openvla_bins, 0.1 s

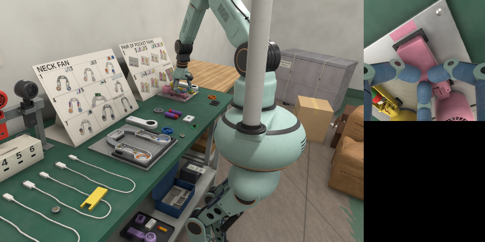R -13 -152 1428, -9 89 45, -99 -5 -10, 11, tips 0 -13 130, 12 6 130, -12 7 130. Base. Camera 1315, 8 -90 -44

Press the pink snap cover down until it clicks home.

128 126 127 128 128 128 10 128 130 127 126 126 126 130 127 127 128 128 128
